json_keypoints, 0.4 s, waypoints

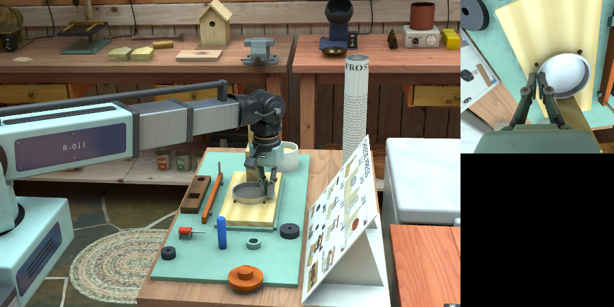R 542 -467 756, 0 0 -100, 26 96 0, 4. Base. Camera -827 -622 1487, 90 16 -41, 16 -99 -5
{"arm": {"points": [541.8, -467.0, 876.4, 539.1, -478.4, 756.4, 545.4, -455.4, 756.4]}, "base": [0.0, 0.0, 0.000]}

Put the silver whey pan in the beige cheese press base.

{"arm": {"points": [541.7, -467.0, 875.8, 537.9, -483.2, 755.8, 546.8, -450.6, 755.8]}}
